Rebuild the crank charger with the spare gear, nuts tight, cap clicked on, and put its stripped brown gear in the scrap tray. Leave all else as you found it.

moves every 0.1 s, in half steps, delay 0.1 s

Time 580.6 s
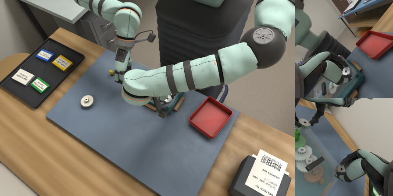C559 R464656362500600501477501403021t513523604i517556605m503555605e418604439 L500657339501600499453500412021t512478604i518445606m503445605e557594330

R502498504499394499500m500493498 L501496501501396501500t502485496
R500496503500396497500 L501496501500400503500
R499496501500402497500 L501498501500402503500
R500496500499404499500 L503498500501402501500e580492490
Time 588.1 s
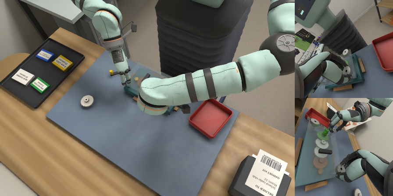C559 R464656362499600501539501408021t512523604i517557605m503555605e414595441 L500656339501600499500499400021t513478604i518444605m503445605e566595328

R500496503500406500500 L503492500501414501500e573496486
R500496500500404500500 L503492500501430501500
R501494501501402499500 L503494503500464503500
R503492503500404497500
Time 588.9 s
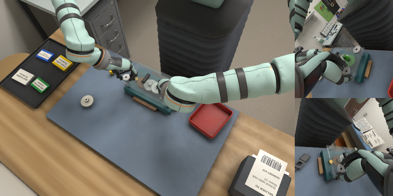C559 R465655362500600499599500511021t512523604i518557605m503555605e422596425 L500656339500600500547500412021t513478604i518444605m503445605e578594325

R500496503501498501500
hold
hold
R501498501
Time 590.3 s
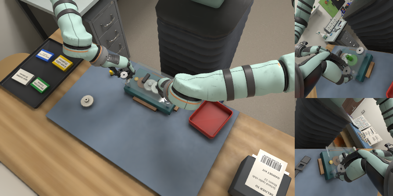C559 R461653363500600500600500494021t512523604i518557605m503555605e417594431 L500652336500600500561500421021t513478604i518444605m503445605e583591325

R467510515500534500500 L505502477500466500500
R469516515500532500500 L506506476500466500500
R472518515500532500500 L505510477500464500500
R474518514500532500500 L505512480500464500500
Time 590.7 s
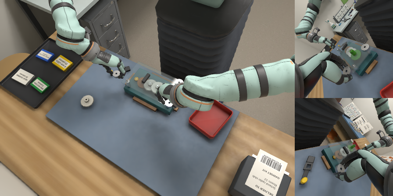C559 R453657367500600500594500466021t512523604i518557605m503555605e414595441 L501653330500600500582500443021t513478604i518444605m503445605e588591325

R475522512500534500500 L506514481499466501500
R478524512500534500500 L505514480499466501500e511494500
R481528512499532501500 L504514481500466500500
R485530510499532501500 L504516484500466500500
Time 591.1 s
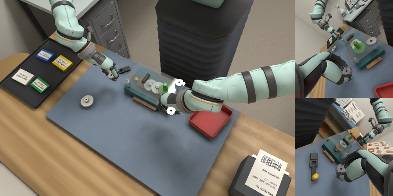C559 R448662369500600500584500445021t512523604i518557605m503555605e412596448 L502657326500600500593500463021t513478604i518444605m503445605e591590325

R490532507500532500500 L505520486499466501500
R493534504500528500500t503516495e502506507 L505520486499464501500
R497530503500522500500 L504520487499466499500
R500524503 L504520490500466500500
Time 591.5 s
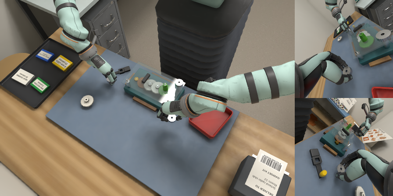C559 R445671370500600500568500427020t513523604i518557605m503555605e412598450 L503662322500600500600500493021t513478604i518444605m503445605e592589325

R500518503 L504522493500466500500
R501508501499500501500 L503524494500466500500
L501524496499466501500
L501522499499470501500
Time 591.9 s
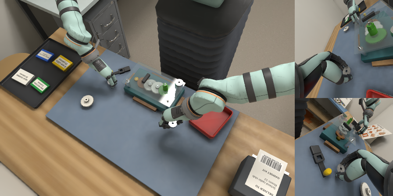C559 R445674370500600500567500426020t513523604i518557605m503554605e413600450 L503667320500600501599500516021t513478604i518444605m503445605e593594326

L501524501499476501500
L501524501499486499500
L501518501499496499500
hold
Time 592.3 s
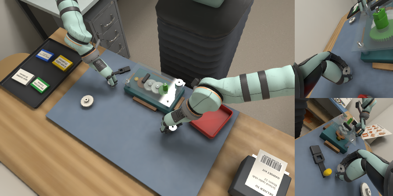C559 R445674370500600500567500426020t513523604i518557605m503554605e413600450 L503673320500600500595500530021t513478604i518444605m503445605e593600328

Rt500516496
hold
hold
Rt501511497i499492498m501496499 Lt500490498i499508498m500503499
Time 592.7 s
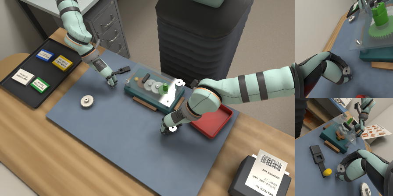C559 R445674370500600500567500426021t512522605i518556605m503554605e413600450 L503674320500600500595500530021t513478604i518444605m503445605e593600328

R501496501500502500500t501503500i500498500m500499500 Lt500498500i500502500m500501500
Rt501499500i500501500m500501500 Lt500501500i500499500m500499500
Rt501499500i500502500m500501500 Lt500501500i500498500m500498500
Rt500499500i500502500m500502500 L501498501t500501500i500498500m500498500
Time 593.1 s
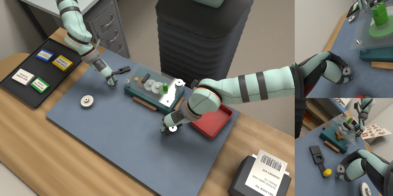C559 R445673370500600500566500425024t513521605i518558606m503555606e413599450 L503674320500600500595500530024t513480605i518443605m503444605e593600328

R501496501t500498500i500503500m500503500 L501496501t500502500i500497500m500497500
R501486501t500495500i500505500m500507500 L501482501500502500500t500504500i500496500m500495500
R502472504500498500500 L501468501500508500500m500495500
R505462510500492500500i500502500 L502460504500520500500
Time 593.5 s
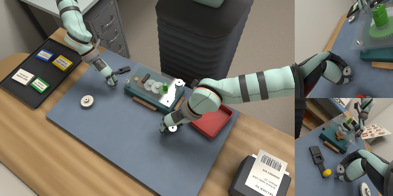C559 R446672370500600500567500425031t513518605i518562606m503560606e412598451 L503672320500600500596500528030t513482605i518439605m503440605e593598327

R509454517500486500500t500499500 L503458508500530500500t500501500i500499500
R512438528500484500500 L502460513500536500500i500499500m500499500
R517422538500482500500 L503462517500536500500
R518424539500482500500 L505464521501538501500
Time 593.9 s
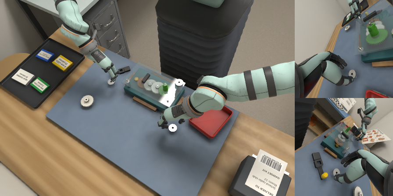C559 R448658376499600499575500434035t513516605i518563606m503563606e410590456 L503662322500600499600500502034t513484605i518438605m503438605e593588325

R517436535501482499500 L507466525501538501500
R512454528501482499500 L507470528501536499500
R509470520501484499500 L507472531501536499500
R505484510501490499500 L505474532500538500500
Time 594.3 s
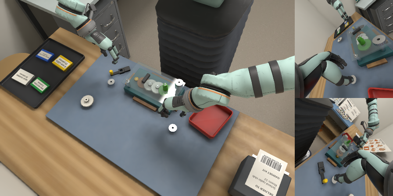C559 R451647382500600500583500444035t513516605i518563606m503563606e409584459 L505656328500600500596500474034t513484605i518437605m503437605e594585325

L507478534500538500500
R501498501 L508480535501536499500
L510482536501536499500
L508486538500538500500
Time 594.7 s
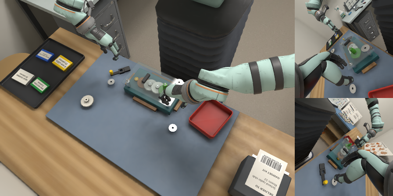C559 R451647382500600500584500446035t513516605i518563606m503563606e409584459 L506652334500600499587500451034t513484605i518437605m503437605e594585325

L508488538500538500500e486500498
L508490538501536499500
L508490538501536499500
L510492539500536500500
